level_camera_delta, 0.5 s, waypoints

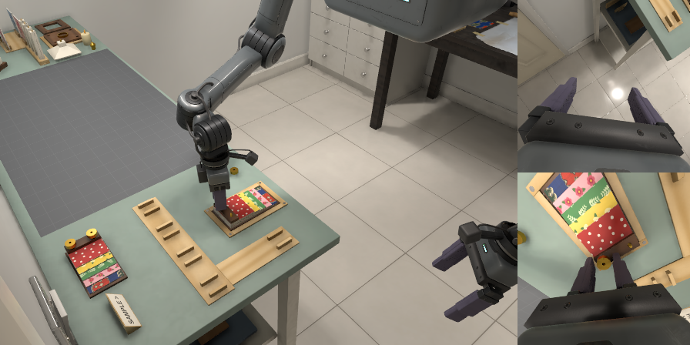R -118 781 823, 0 100 0, 23 0 -97, 34. L 317 657 461, -48 88 4, 11 1 99, 94. Base. Camera 830, -1 64 77, 100 2 0

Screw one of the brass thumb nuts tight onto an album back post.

R500500500500389499500 L500500500 B500500500
